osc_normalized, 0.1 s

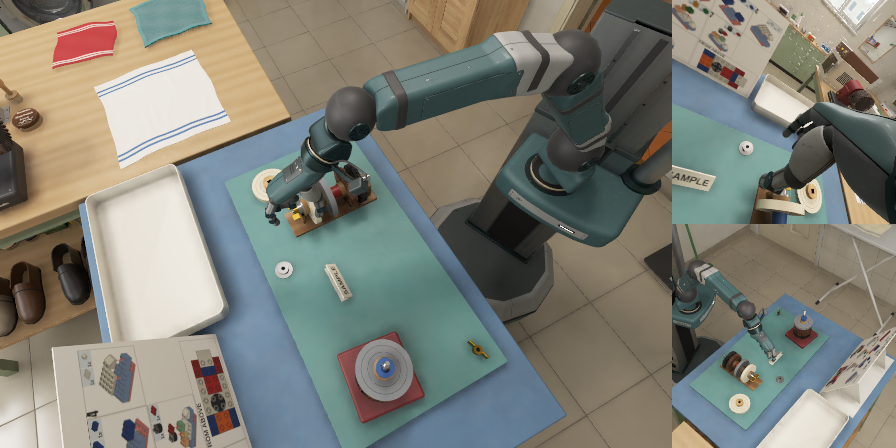R 643 -317 1046, 5 7 -100, 80 -60 0, 45, tips 15 6 125, 15 87 125, 6 43 74. Base. Camera 820 -23 1647, -31 -34 -89, -67 74 -4

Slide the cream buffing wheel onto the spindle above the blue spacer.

[-0.054, -0.155, -0.048, -0.037, 0.031, 0.018, 0.07, 0.000, 0.000, 0.000, 0.000, 0.000, 0.000, 0.000, 0.000, 0.000, 0.000, 0.000, 0.000]
